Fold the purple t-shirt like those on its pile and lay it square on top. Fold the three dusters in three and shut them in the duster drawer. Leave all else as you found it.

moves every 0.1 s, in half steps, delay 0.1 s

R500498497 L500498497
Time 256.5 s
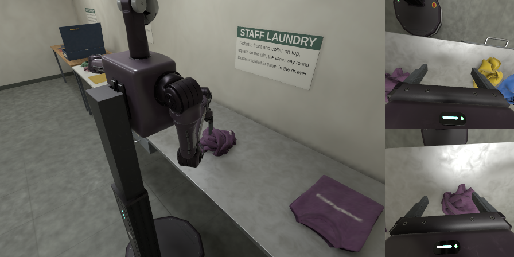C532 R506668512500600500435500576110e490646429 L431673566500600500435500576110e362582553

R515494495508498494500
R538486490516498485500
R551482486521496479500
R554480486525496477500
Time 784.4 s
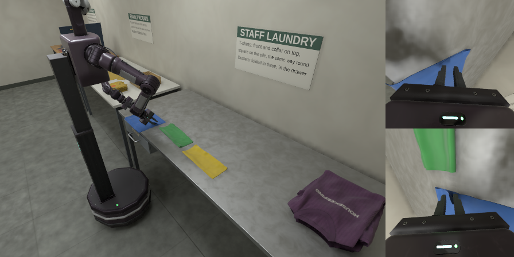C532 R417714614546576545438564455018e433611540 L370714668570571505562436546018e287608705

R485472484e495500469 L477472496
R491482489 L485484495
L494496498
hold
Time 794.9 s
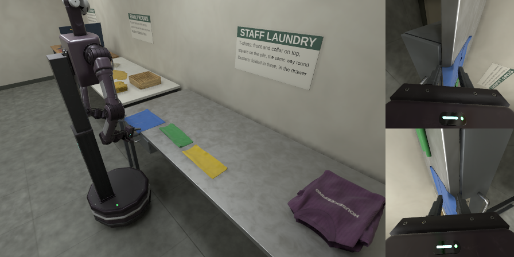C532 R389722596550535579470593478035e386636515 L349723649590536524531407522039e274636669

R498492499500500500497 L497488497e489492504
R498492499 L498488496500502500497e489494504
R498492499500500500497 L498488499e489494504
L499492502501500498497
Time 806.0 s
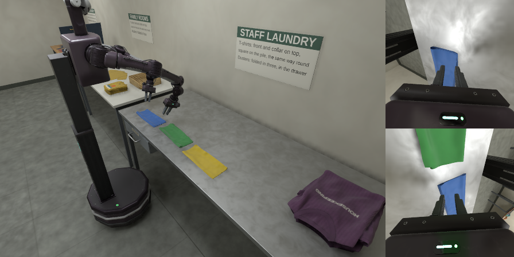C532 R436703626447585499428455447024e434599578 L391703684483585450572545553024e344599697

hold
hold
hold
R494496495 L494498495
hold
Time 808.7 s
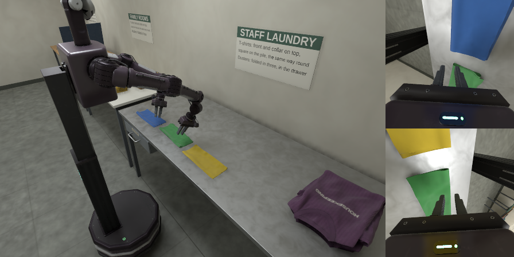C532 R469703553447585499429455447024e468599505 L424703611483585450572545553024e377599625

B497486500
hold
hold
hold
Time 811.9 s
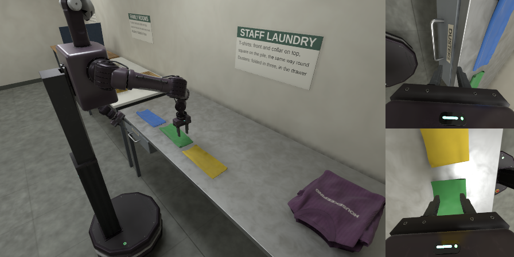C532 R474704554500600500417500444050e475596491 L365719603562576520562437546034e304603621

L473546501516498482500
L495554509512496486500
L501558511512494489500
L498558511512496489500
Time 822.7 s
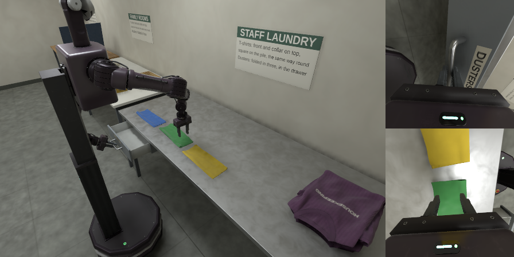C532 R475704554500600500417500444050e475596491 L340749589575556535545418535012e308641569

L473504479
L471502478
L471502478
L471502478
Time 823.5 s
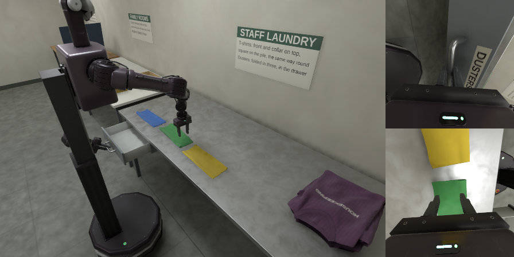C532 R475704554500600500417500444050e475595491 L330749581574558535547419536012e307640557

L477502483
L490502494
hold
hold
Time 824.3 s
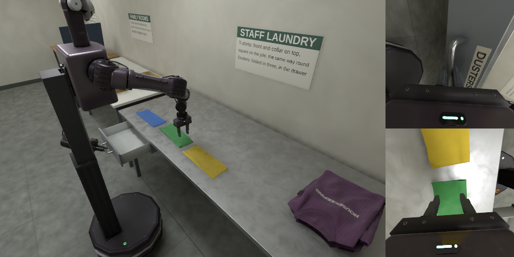C532 R475704554500600500417500444050e475595491 L326749578575556535545418535012e306640554

L476502485502498501500
L476502485
L476502485
L476502485
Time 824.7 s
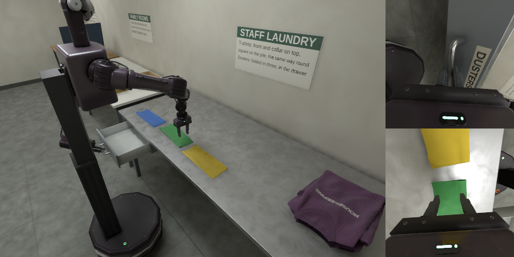C532 R475704554500600500417500444050e475595491 L322749575575556536545418535012e306639552

L476502485
L481502489
hold
hold
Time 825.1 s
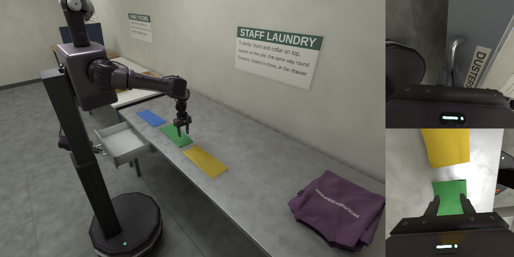C532 R475704554500600500417500444050e475595491 L319749572575556536545418535012e306639550

hold
L494502500500500503517
hold
hold
hold
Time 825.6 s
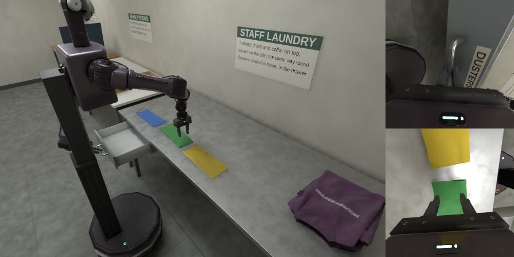C532 R475704554500600500417500444050e475595491 L319749572575556536545418535012e305639550

hold
hold
hold
hold
hold
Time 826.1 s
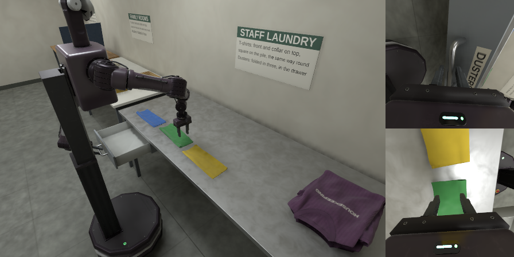C532 R475704554500600500417500444050e475595491 L318749572574557536546418535029e305639550

hold
hold
hold
L495498496501500498503
L484490491e480488496
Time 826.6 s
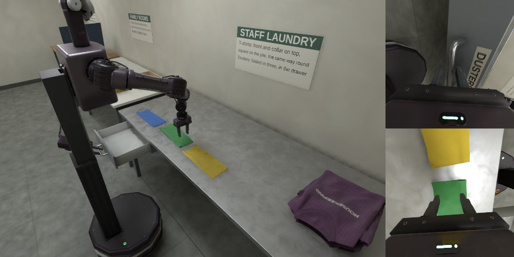C532 R475704554500600500417500444050e475595491 L318749572574557536546418535029e305639550

L473480485e461478493
L469476484
L475478489499500502511
L491470498498500506500e435458523
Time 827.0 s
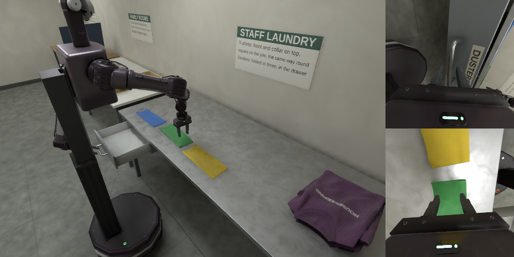C532 R475704554500600500417500444050e475596491 L312745570574557536546418535038e300636549

L504460498496500507500e412440556
L502456494495498509500e422438578
L504448495492498512500e438438600
L505438497490498515500e451432609
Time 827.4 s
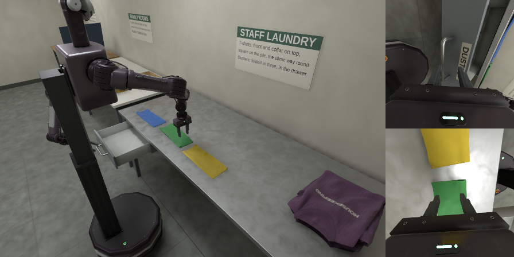C532 R475704554500600500417500444050e475596491 L313737570570563535551423538040e284625560

L507432498491498516500e465430602
L510430495491498516500
L511428496491500516500
L513430498490500515500
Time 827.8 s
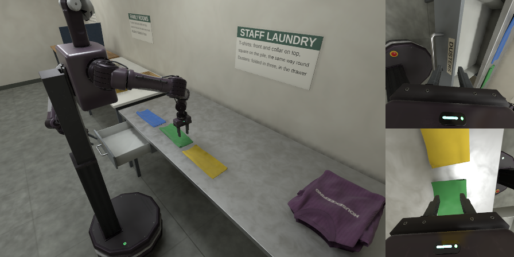C532 R475704554500600500417500444050e475596491 L314722570560574531560433544040e276609583

L510450498494498510500
L505480497497500503500
hold
hold
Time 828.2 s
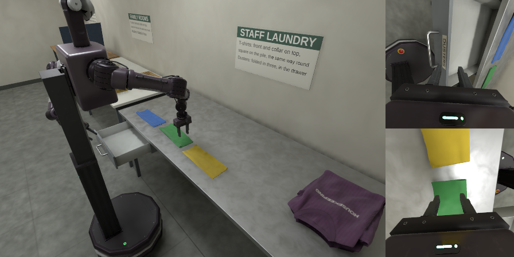C532 R475704554500600500417500444050e475596491 L316714570555579527565439546040e276600593

L538488509498498506510
L575478520494498513500
L591474526494498516500
L591474526493500518500
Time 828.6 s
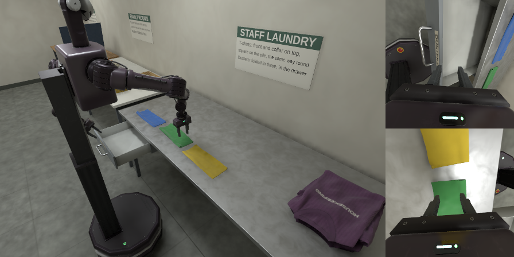C532 R475704554500600500417500444050e475595491 L326711572549583526568445549042e278598599

L588472523491500516500
L585472521493498515500
R498498496 L585474521494498516500
L587474522493500518500
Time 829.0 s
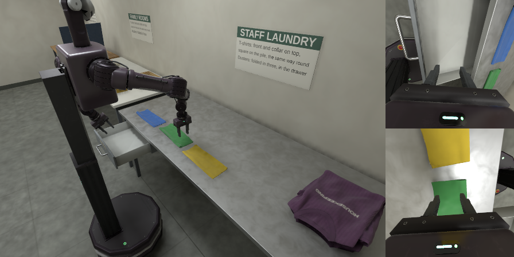C532 R475704554500600500417500444050e475596491 L345706578538590522573457552050e283594607

L590472522491500516500
L585472521493498515500
L569476518494498513500
L555482513495500512500
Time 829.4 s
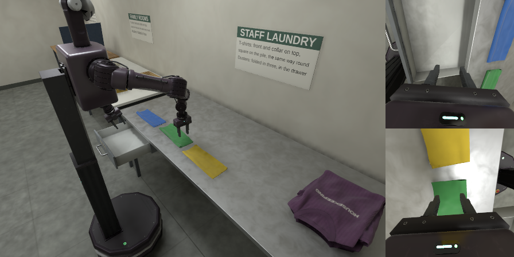C532 R475704554500600500417500444050e475596491 L365700582526595517577468555050e288596612

L546486511495500509500
L548490512496500507500
L558498516496500507500
L567506521495500509500
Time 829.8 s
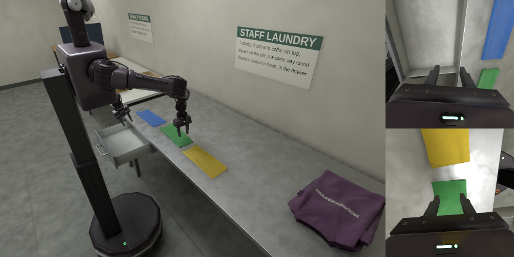C532 R475704554500600500417500444050e475595491 L378697587520597514579476556050e292609608

L575508523495502509500
L581510522493502508500e598612450
L584510522493502508500e618590467
L584508522495502509500e625564486
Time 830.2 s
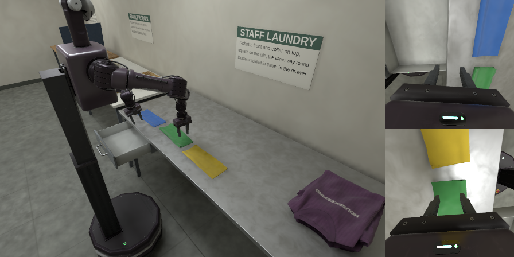C532 R475704554500600500417500444050e475595491 L394699592515598511580482557050e304629599

L582508521495502509500e624522533
L580506521493502508500e616484571
L577506527496500507500e609470567
L579506528496500507500e607474542
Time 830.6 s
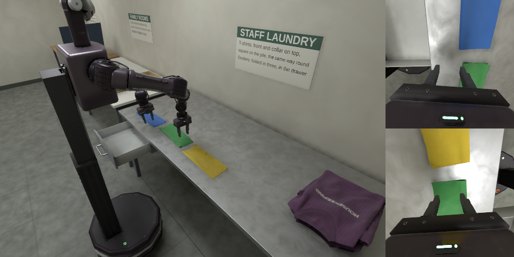C532 R475704554500600500417500444050e475595490 L413701596509599506582489556050e330634604

L584506525493500508500e607470529
L585504523493502508500e608460527
L586504526495502506500e608452522
L583504526496500505500e604456505
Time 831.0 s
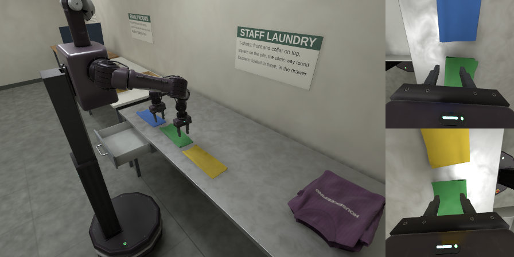C532 R475704554500600500417500444050e475595490 L431703602503600502583497556050e354627611

L554500517497500503500
L519498506
hold
L494498498
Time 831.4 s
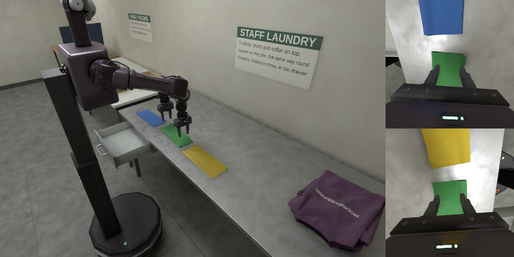C532 R475704554500600500417500444050e475595490 L442703605500600500583500556050e368621611

hold
hold
R499516502 L500516497
R496530502499498502500 L500532494
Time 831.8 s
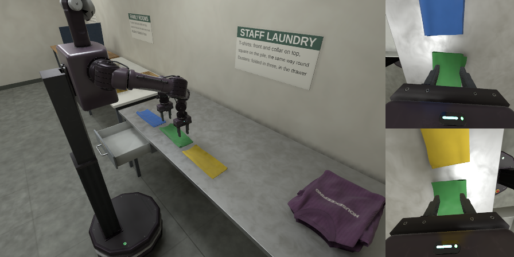C532 R475705554500600500417500444050e475595490 L441704605501600501583499556050e368621611

R496536502 L498540493
R497534503 L500536494500500500500
R496534502 L498536493
R497532503 L498536493
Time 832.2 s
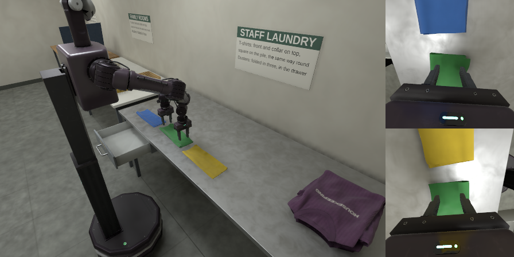C532 R475713555499600499417499444050e473600494 L442713604500600500583500556050e369623609

R497526500 L498528493500500500500
R498518499 L497518497
R498516499 L498514499
R496514499 L498514499
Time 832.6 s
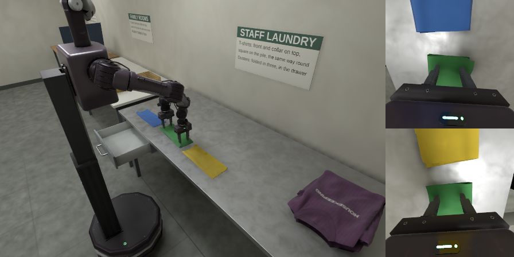C532 R474719555499600500417499444050e470604496 L441719604500600500583500556050e370624606

R498508499 L498508499
hold
hold
hold
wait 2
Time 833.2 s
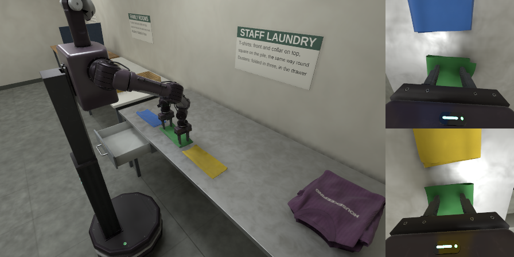C532 R474720555500600500417499444050e469605497 L441720604500600500583500556050e370625606

R497496500 L498496499
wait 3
R498500499
R498502499 L497500497
R497504497
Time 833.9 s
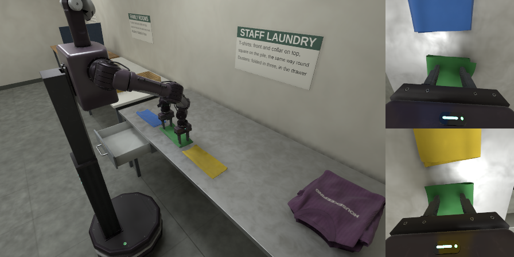C532 R474720555500600500417499444050e469605497 L442720604500600500583500556050e370625606

L497502497
R498500499
R498500499 L498500499
R498502499 L498500499
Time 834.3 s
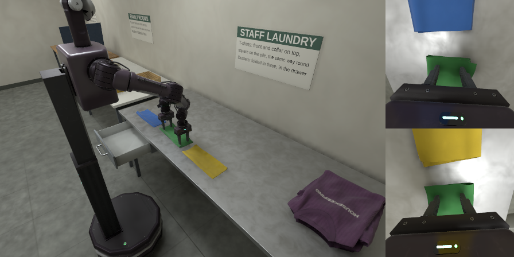C532 R474721555500600500417499444050e469605497 L441721603500600500583500556050e370625606

L498500499
R497500497500500500496 L498500499500500500496
R497502497 L498500499
L498500499
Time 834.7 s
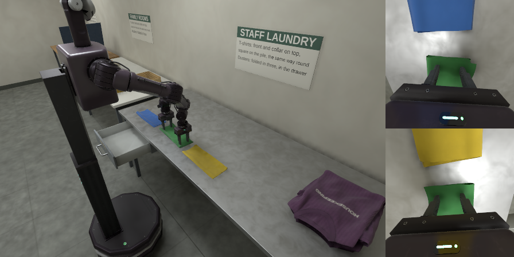C532 R474721555500600500417499444050e469605497 L441721603500600500583500556050e370625606

L497502500
R498502499500500500496
L498500499500500500496
R498502499500500500497 L498500499
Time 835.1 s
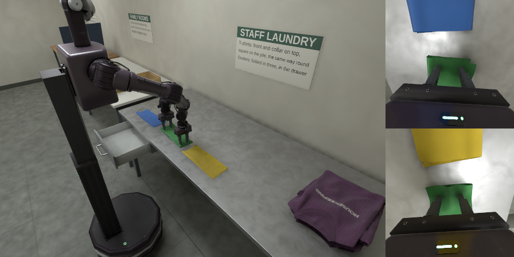C532 R474722555500600500417499444042e468605497 L441722604500600500583500556046e371625605

L498502499500500500497
hold
hold
R497504497500500500496 L497502497500500500496
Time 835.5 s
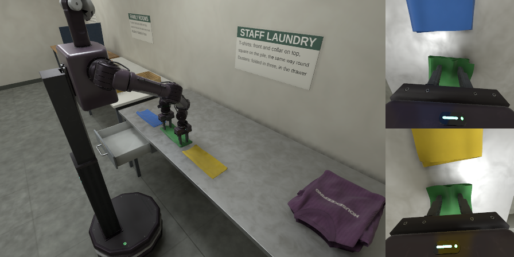C532 R474722555500600500417499444039e468606498 L442722603500600500583500556039e371625605

hold
R497502497500500500497 L496502499500500500497
hold
hold
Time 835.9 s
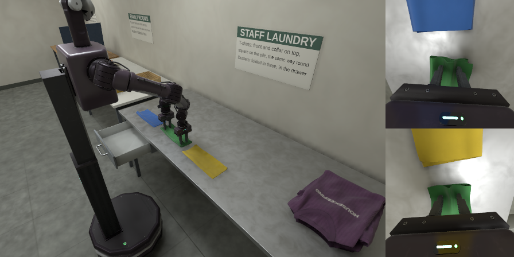C532 R474722555500600500417500444033e468606498 L442722603500600500583500556032e371625605

hold
R497502497500500500496 L497502500500500500496
hold
R500502497500500500496 L498502499500500500496
hold
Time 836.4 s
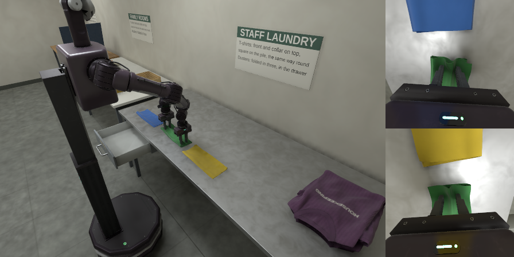C532 R474722555500600500417500444030e468606497 L442722603500600500583500556028e371625605

R498502499500500500497 L496502499
hold
R497502497500500500496 L496502499500498500496
hold
